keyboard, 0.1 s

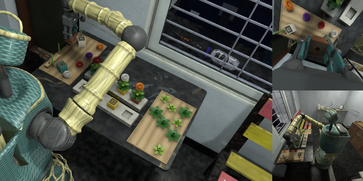R -211 1173 1316, 0 100 0, -35 0 -94, 48. Base. Camera 1428, 12 77 62, 99 -15 0

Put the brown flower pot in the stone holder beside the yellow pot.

> d16 f1 s16 x10
